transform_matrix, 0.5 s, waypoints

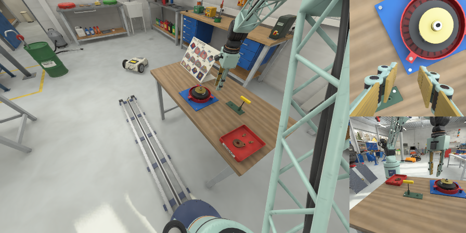R 821 382 167, 1 1 -100, 85 53 1, 45. Base. Camera 43 252 696, 52 34 -78, 55 -83 0
matrix: -0.527 0.850 0.007 0.821 0.850 0.526 0.010 0.382 0.005 0.011 -1.000 0.167; gripper: 0.045
base: 0.000 0.000 0.000

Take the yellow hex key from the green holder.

matrix: -0.959 0.284 -0.001 0.825 0.284 0.959 0.001 0.310 0.001 0.001 -1.000 0.175
